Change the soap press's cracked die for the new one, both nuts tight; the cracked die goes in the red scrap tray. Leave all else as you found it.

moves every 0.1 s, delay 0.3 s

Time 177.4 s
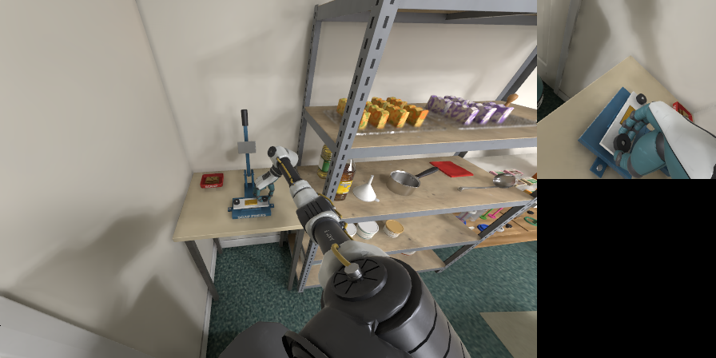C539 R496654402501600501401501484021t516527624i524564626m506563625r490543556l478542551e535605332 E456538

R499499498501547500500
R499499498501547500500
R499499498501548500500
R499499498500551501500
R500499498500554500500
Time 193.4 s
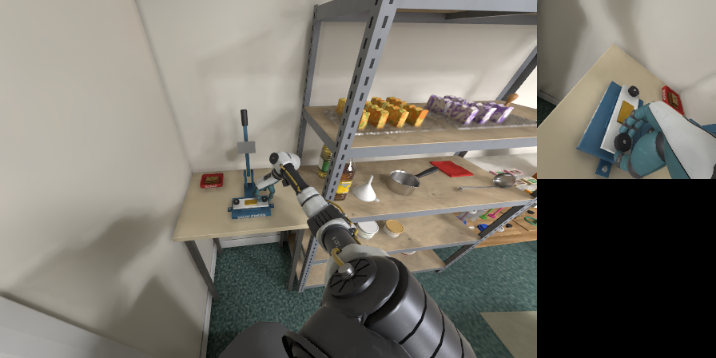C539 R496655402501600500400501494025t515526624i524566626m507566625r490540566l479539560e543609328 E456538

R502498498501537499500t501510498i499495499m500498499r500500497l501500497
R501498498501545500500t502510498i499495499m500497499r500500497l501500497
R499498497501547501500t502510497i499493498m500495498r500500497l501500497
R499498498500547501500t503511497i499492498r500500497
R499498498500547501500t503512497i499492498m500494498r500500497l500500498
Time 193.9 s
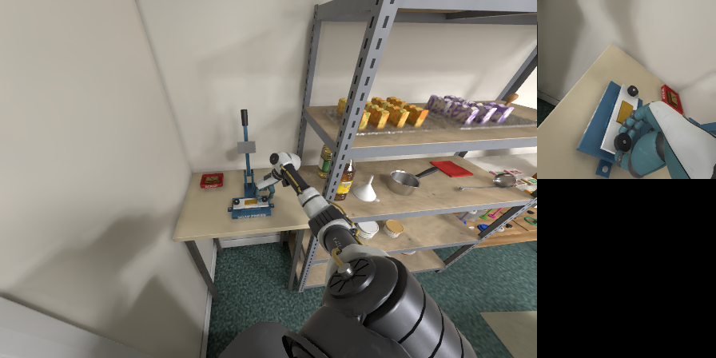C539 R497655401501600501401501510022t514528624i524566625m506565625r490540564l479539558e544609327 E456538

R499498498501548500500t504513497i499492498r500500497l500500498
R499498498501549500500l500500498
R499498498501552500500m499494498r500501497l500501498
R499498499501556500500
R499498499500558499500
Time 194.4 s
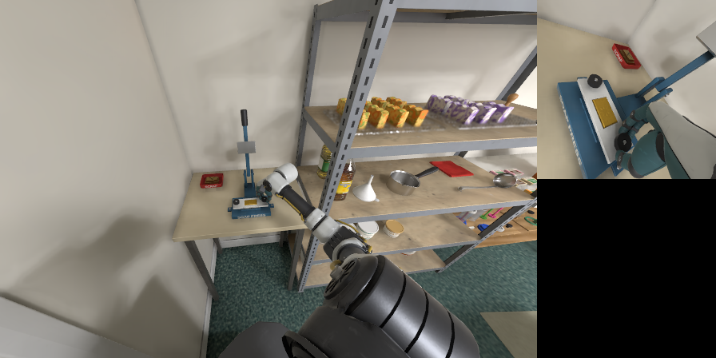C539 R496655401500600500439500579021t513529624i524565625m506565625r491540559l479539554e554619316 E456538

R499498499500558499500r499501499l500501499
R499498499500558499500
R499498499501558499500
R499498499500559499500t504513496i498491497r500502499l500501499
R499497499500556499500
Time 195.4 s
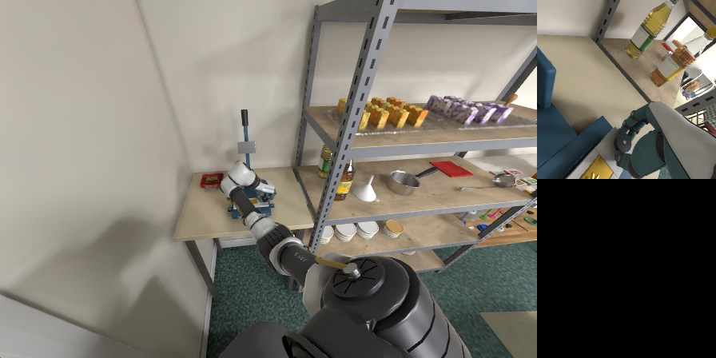C539 R497655401500600500593500536021t515528624i523564625m505563624r490543556l478542551e507618318 E456538

R500498499500452500500t500495500i500505500m500505500
R500498498500443500500
R500498498500442500500m500503500r500500501l500499501
R500498499500442500500m500502500r500498503l500500503
R500498499500442500500i500501500m501502500r500499506l500499503
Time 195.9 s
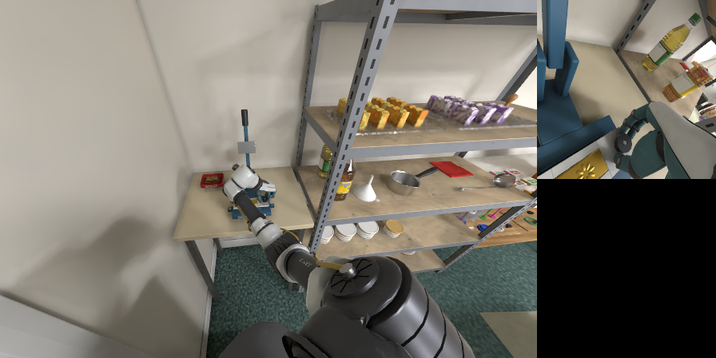C539 R497655401500600500572500570030t514524624i524569626m505568625r490542556l478542551e512623314 E456538

R500498499500443500500r500499504l501498506
R500498499500443500500r500500503
R499498499500445501500r500500502l500500503
R499497499499448501500r500500502l500500502
R500498499499451501500r500500502
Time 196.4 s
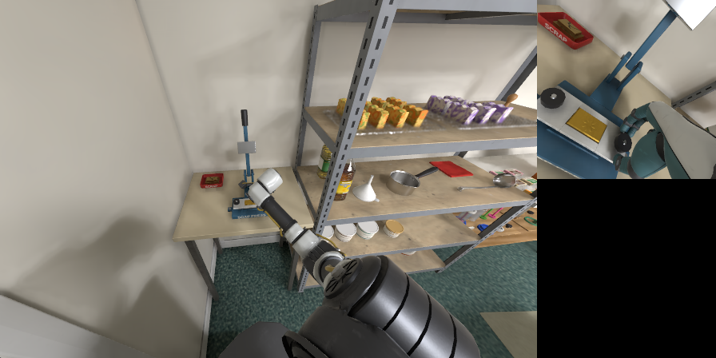C539 R496655401501600500480500598034t514522624i524571626m506571625r490541561l478540556e539627310 E456538

R500497500499453501500r500500502
R501498500499454501500t501505500i500494500m500496501r500500502
R500497500499454500500l501500501
R500498500500453500500t500505500i500494500m500495500
R499498499500456500500t500505500i500498500m500494500r500500501
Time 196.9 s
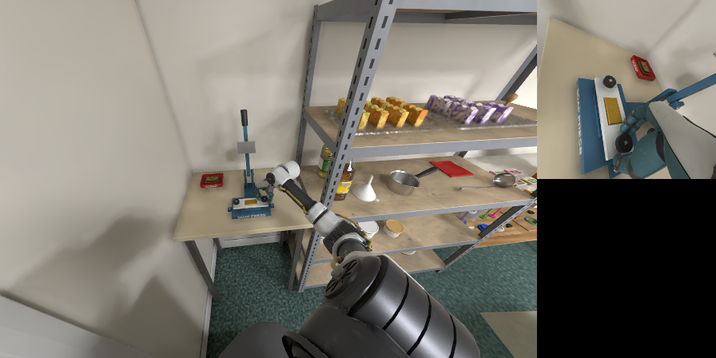C539 R496655401501600500412501548034t514522624i524571626m506571625r490541565l478539559e554616319 E456538

R500498499500461501500t500502500m500499500
R500497498500481500500t500505499i500496499m500498499l500500499
R500497498500506500500t499511497i499493498m500496498r500500497l500500497
R501498498501528499500t499517495i499491498m500493497
R501498498501541500500t500516495i499493498r500500497l501500497
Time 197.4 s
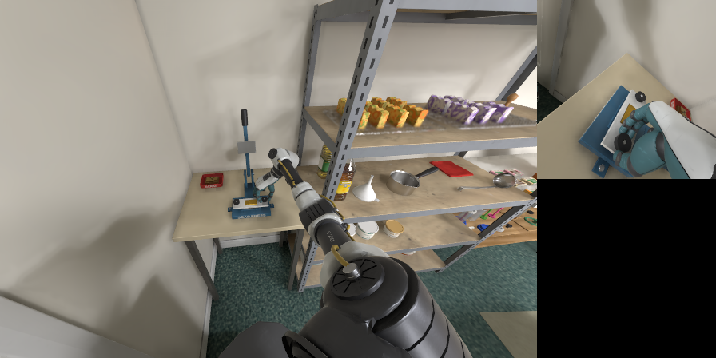C539 R496655401500600500403500478024t516527625i524566626m506566626r490540566l479539560e537606331 E456538

R500498498501546500500t501516495i499491498m499491497r500500497
R499498499500547501500l500500498
R499497499500547500500t503515496r500500497l500500498
R500497499501547500500
R500498499501548500500t503516496r500500497l500501498
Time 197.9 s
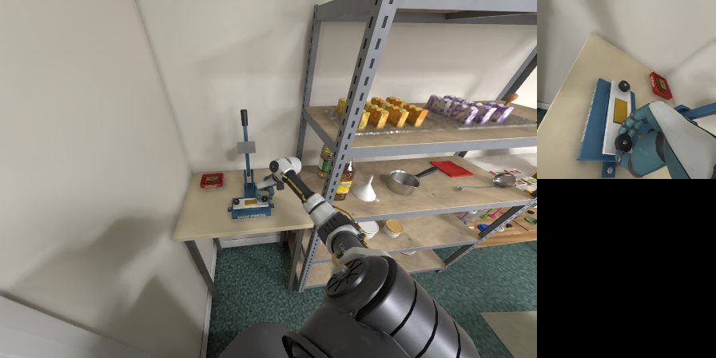C539 R496655401501600500405501532021t514528624i524564626m506566625r490540562l479540556e550612324 E456538

R500498499500550500500
R500498499500553500500
R500498499500556500500m500492497r499501498l500501498
R500498499501558499500
R500498499500559499500
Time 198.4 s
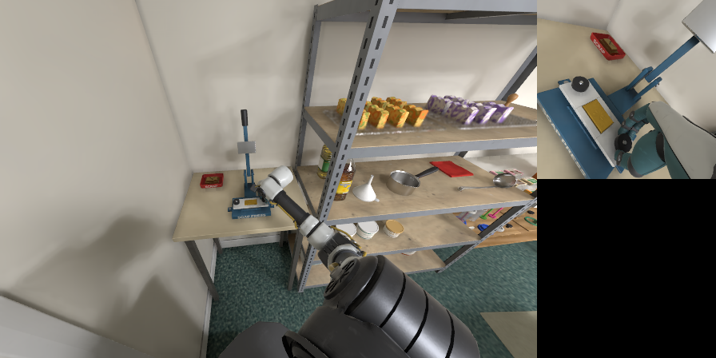C539 R496655401500600500460500592021t515528624i525564626m506565625r491540558l479540553e550622313 E456538

R500498498500558499500t502517495r500502499
R500498498500558499500
R500498499500558499500
R500497498500553500500
R500497498500543500500
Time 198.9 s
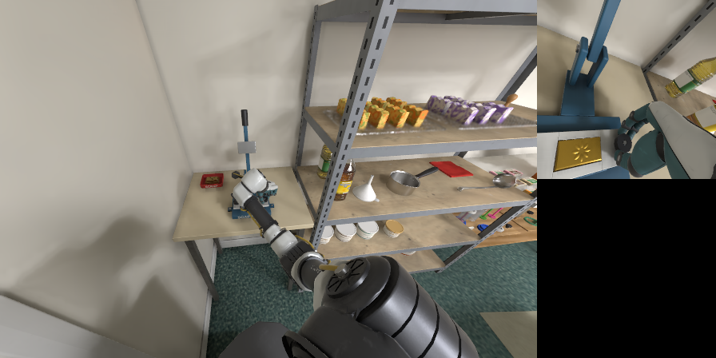C539 R497655401500600501555500584021t515528624i525563626m506565625r490542556l478541551e523628310 E456538

R500497498500529500500
R500497498500514500500
R500497498500504500500
hold
hold
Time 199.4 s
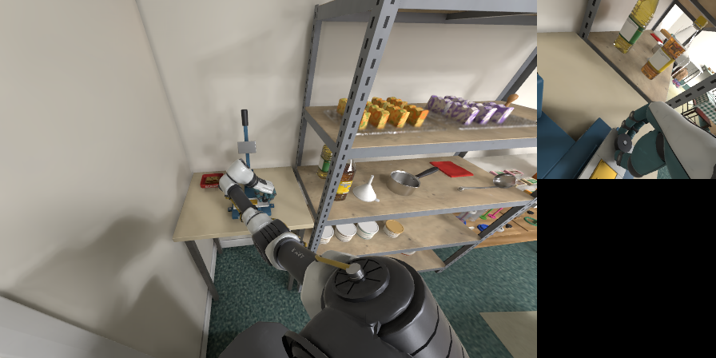C539 R497655401500600501597499526021t515528624i525563626m506565625r490543556l478541551e504615319 E456538

R500497498500492500500t503514497i498494498m500494498
R500498498500482500500t501505499i499498499m500498499
R500498498500465500500t500499500i500501500m500501500
R500498499500452500500t498497500i501502500m500503500
R500498499500444500500t499495500i500504500m500505500
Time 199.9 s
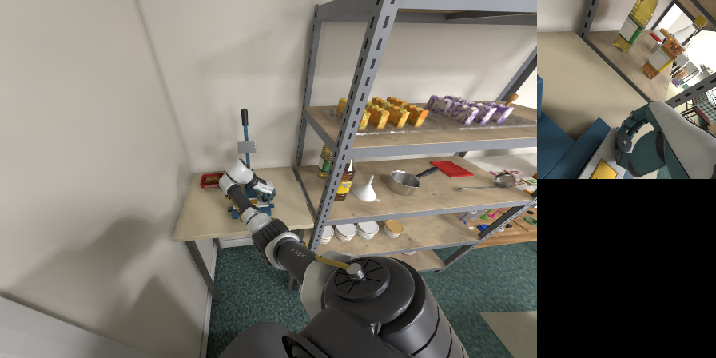C539 R497655401500600500595499531022t516528625i524564626m507565626r490543556l478541551e504615319 E456538

R500498499500443500500t499494500i500508500m500506500r500498503l501498502
R501499499500442500500t500497500i499505500m500504500r500498506l500498505
R500498499500442500500m500501500r500498506l500498505
R500498499500442500500r500500503
R499498499500442500500r500500502l501500502
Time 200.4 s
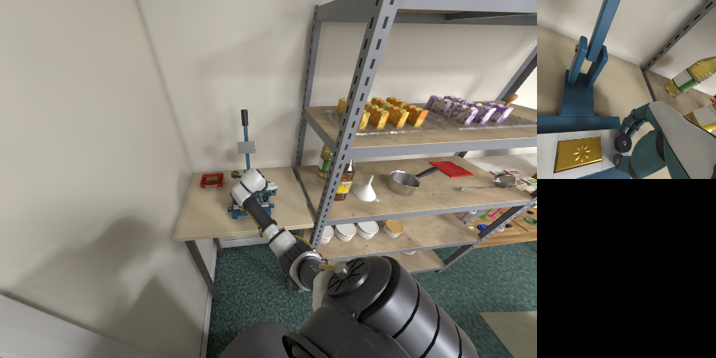C539 R497655402501600500539500592035t515522625i525571626m507571626r490541558l479540552e522628311 E456538

R500498498499445501500r500500502l501500502
R500498499499448501500r500500502
R500498499499450501500r500500502l500500502
R499498500500452501500r500500502
R500498500499454501500t500506500i500493500m500494500
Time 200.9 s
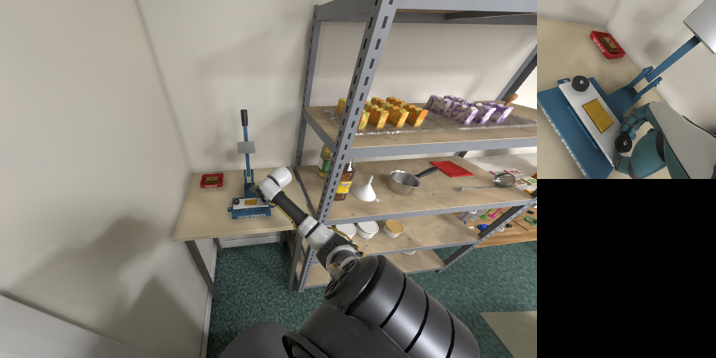C539 R496655401502600500445500584035t515521625i524572626m507572626r490540564l479539558e549623313 E456538

R500498500499455501500
R501497500499454500500t500506500i500492500m500494500
R500498499500457500500t500505500i500493500m500494500
R499498498500461500500t500503499i499496499m500498499
R500498497500481500500t501512496i499492497m500495497r500500499l500500499
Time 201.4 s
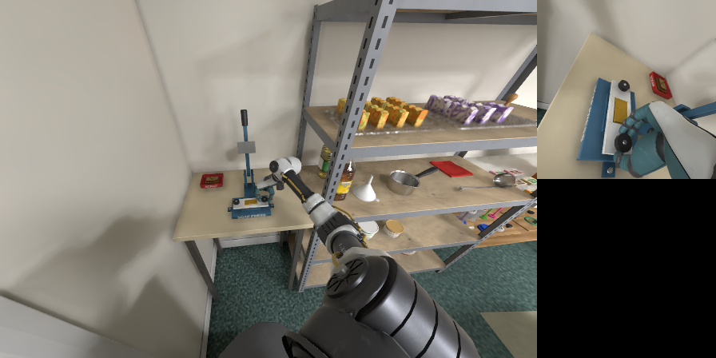C539 R496655401501600500402501517025t515526625i524566626m507566626r490540566l479539559e549612324 E456538

R500498497500506500500t501521493i498488496m499492496r500500497l501500497
R502498498501528500500m499493497
R501497498501541500500t502518495i498491497m500495498r500500497l501501497
R500497498500546500500t504519494i498489496m500493497r500500497
R499497498500547500500t505521494i498488496m500491497l500500498
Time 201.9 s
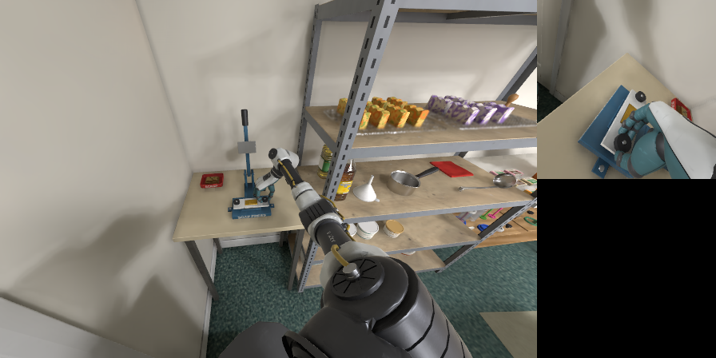C539 R497655401501600500401501487021t514528624i524564626m506563625r490540564l479539557e537606331 E456538

R499497498501547500500t506523492i498486495m499490496r500500497l500500498
R499497498501548500500l500501498
R499497498501548501500m500490496r500501497l500501498
R499497498501550500500l500501498
R499497498501554500500
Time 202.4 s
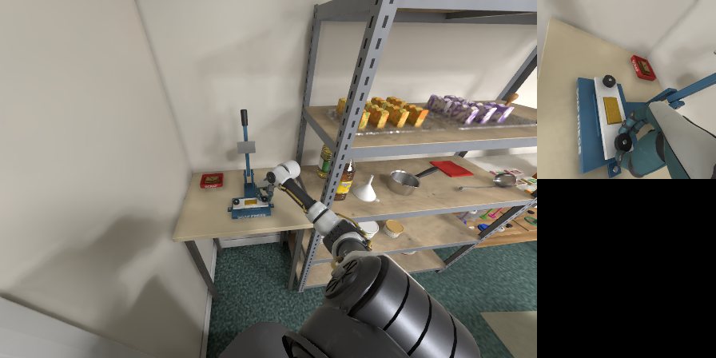C539 R496655401501600500420501561020t513529624i524564626m506564625r490540559l479540554e553615319 E456538

R499497499501557500500r499501499l500501499
R499497499501558500500
R499497499501558499500
R499497499500558499500t506523492r500501499
R499497499500559499500
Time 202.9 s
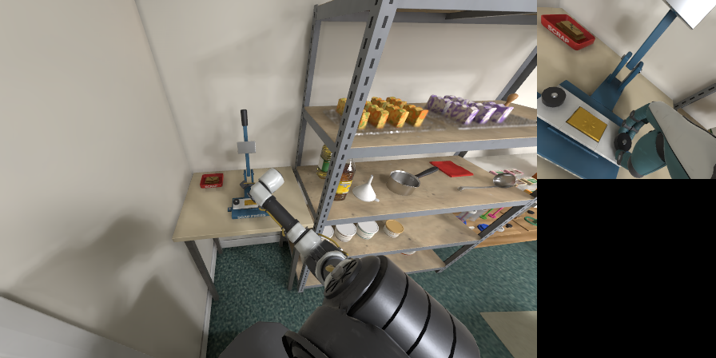C539 R496655401499600500498500600020t514529624i524565626m506564625r490542557l478541551e541627310 E456538

R499497499500559499500
R500497499500553499500
R500496498500543499500t512523492
R500496498501529499500t515523492i497488496m499488495
R500496497500515499500t517523492
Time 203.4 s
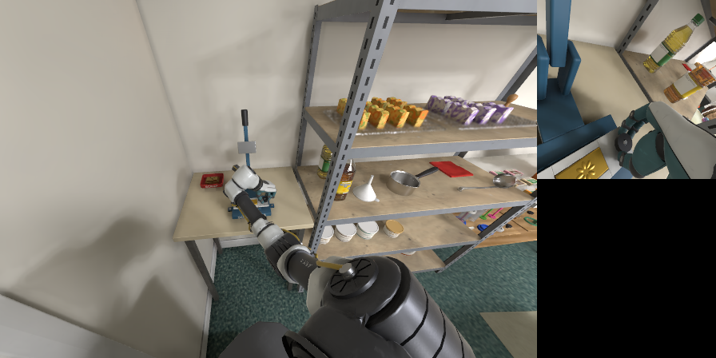C539 R497655401500600500583500556020t509529623i525563625m507565625r490542556l478542551e513623314 E456538

hold
R501497496500501500500
hold
hold
hold
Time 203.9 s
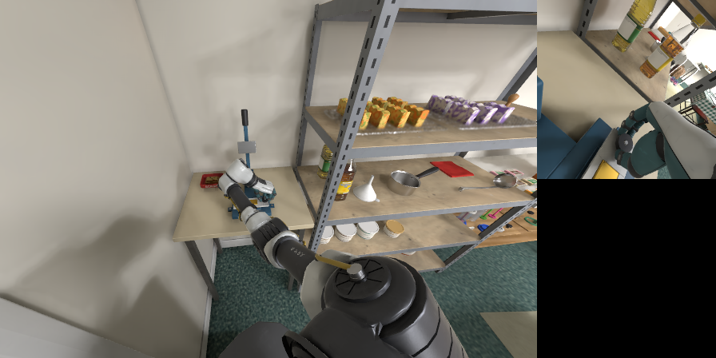C539 R497655401501600500597499526020t515529624i525562625m507566625r490542556l478542551e503614319 E456538

hold
hold
hold
hold
Rt507523492m498486494
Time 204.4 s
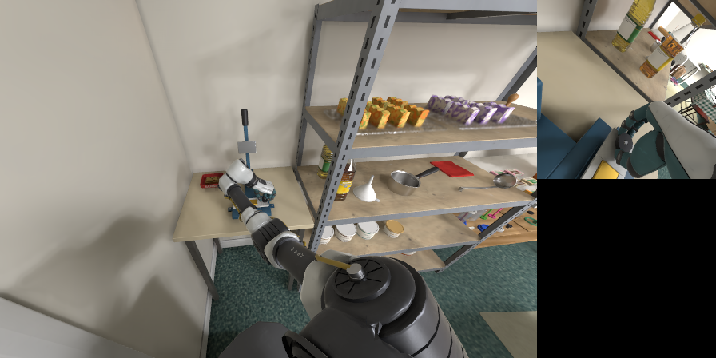C539 R497655401500600501597499526020t516529624i525562625m507566625r490542556l478542551e503614319 E456538

hold
hold
hold
hold
hold
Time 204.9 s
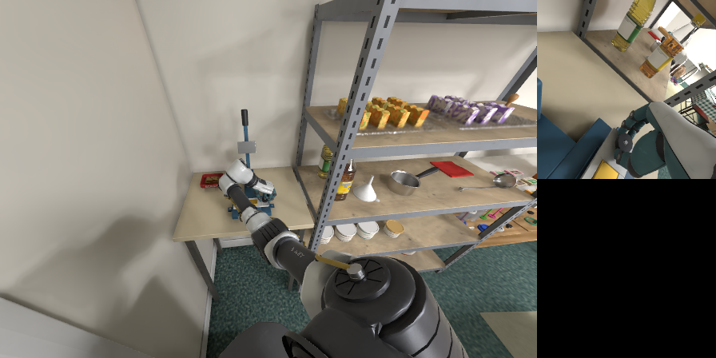C539 R497655401500600501597499526020t517529624i525562625m505566625r490542556l478542551e503614319 E456538

hold
hold
Rt505523492m501488495
hold
hold
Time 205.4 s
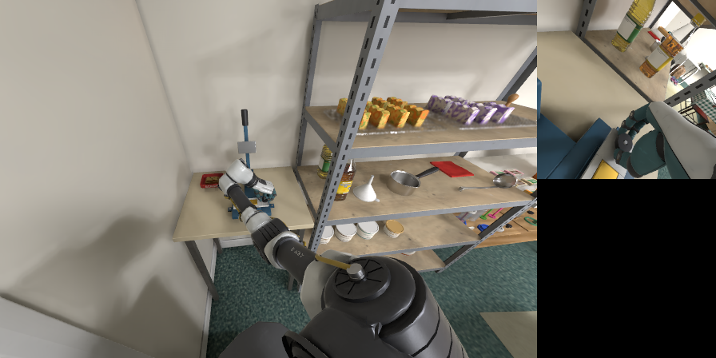C539 R497655401500600501597499525020t517529624i525563625m505565625r490542556l478542551e503614319 E456538

hold
hold
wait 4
Rt504523492
hold
hold
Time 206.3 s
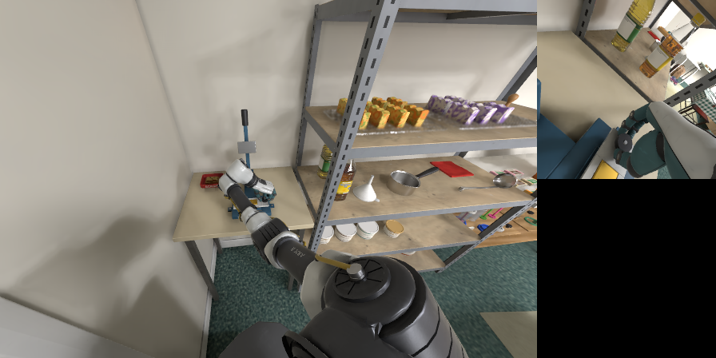C539 R497655401500600501597499525020t517529624i525563625m507565625r490542556l478542551e503614319 E456538

hold
Rt502512497i498494498m500494498
Rt499500500i500499500m500499500
Rt500498500i500502500m500502500
Rt500496500i500504500m500504500
Rt500491500i500511500m500510500r500499502l500499501
Rt499490500i499513500r500497503l500499504
Rt499493500i499508500r500499506l500499503
Rt499498500r500499504l501499505
R500498499t499500500
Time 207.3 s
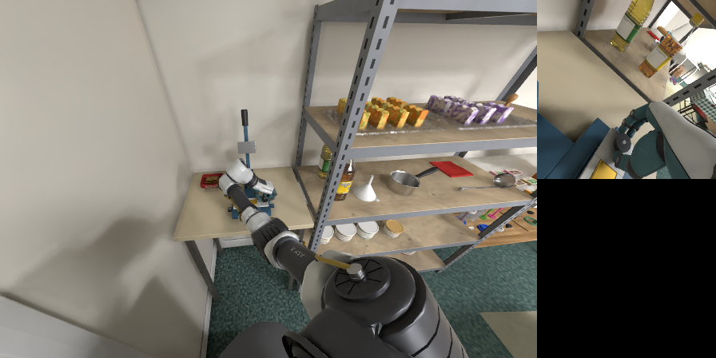C539 R497655401501600501597499525032t517523624i525569626m507571625r490542557l478541551e503614320 E456538

Ri500499500r500500502l501499504
R500496499r500500502l500500502
R500492499r500500502
R501486497501499499500t500499500i500501500m500501500r500500502l500500501
R503480493504498498500r500500502
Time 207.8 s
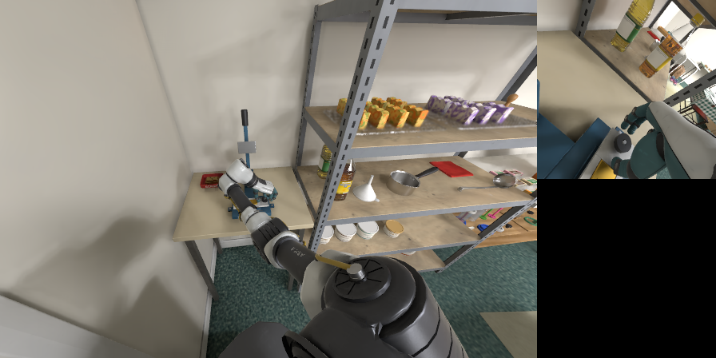C539 R497655401501600501597499525045t515517624i524577626m507577625r490540563l479539558e503614320 E456538

R508477486509496497500t500497500i500503500m500503500
R513478478514493495500
R519481471517491493500t500495500i500505500m500505500
R523486465520489493500
R527490461522489493500t500496500i500504500m500503500
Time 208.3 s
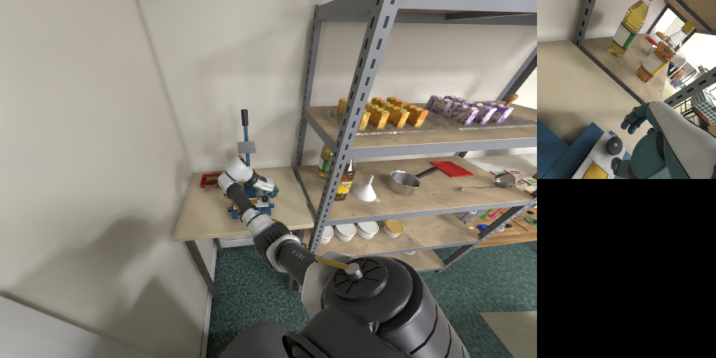C539 R498648399503600506596496528047t515516624i524578626m507578626r490540566l478539560e506618317 E456538

R530496456523488493500t500496500i500504500m500504500
R532500455525488494500t500496500i500504500
R531506457525487495500t500495500i500504500m500505500
R527509462524488496500t500496500i500504500
R519509473519491497500t500497500
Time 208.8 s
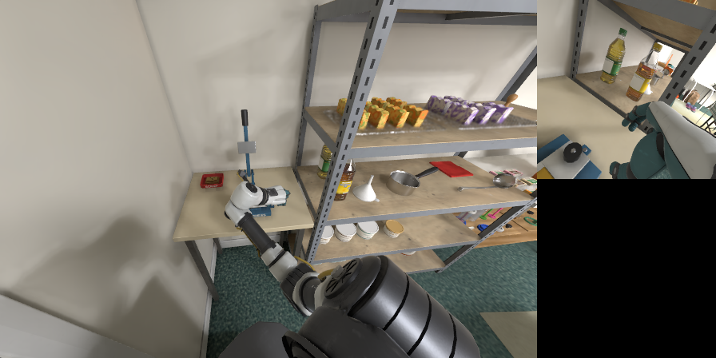C539 R510642384510591541588473539059t515510624i524584626m507584625r490540566l478539560e526637295 E456538

R511507484513494498500
R504504493506496499500
hold
R498500500500500500500
hold
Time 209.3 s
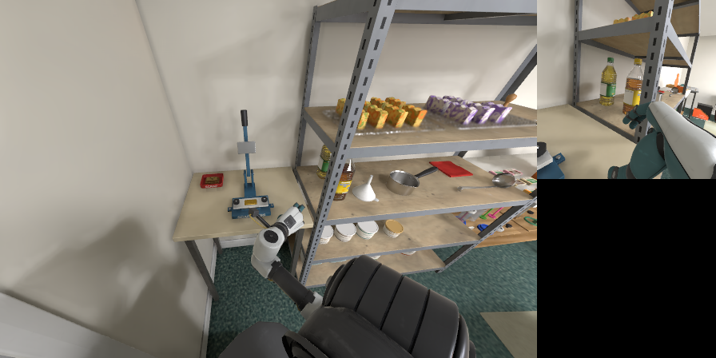C539 R521645370505570571579453540069t515505624i524589626m507589625r490540566l478539560e552640268 E456538

hold
hold
hold
R498500500
hold
hold
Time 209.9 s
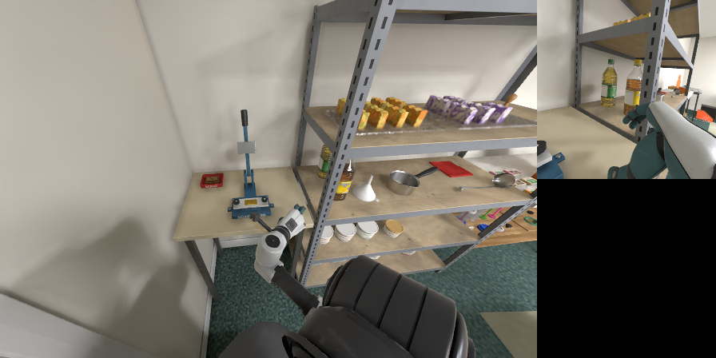C539 R522646369504569572578453541069t515505624i524589626m507589625r490540566l478539560e553640267 E456538

hold
hold
hold
hold
hold
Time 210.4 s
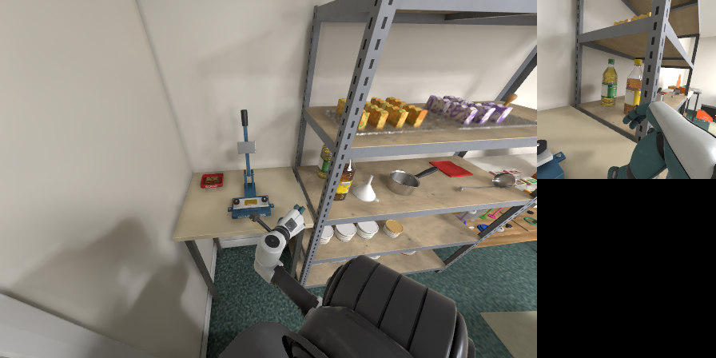C539 R521646369504569572578453541069t515505624i524589626m507589625r490540566l478539560e553640267 E456538

hold
hold
hold
hold
hold
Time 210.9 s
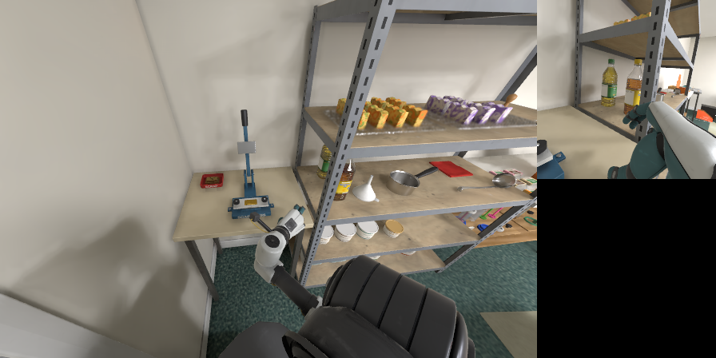C539 R521646369504569572578453541069t515505624i524589626m507589625r490540566l478539560e553640267 E456538

done
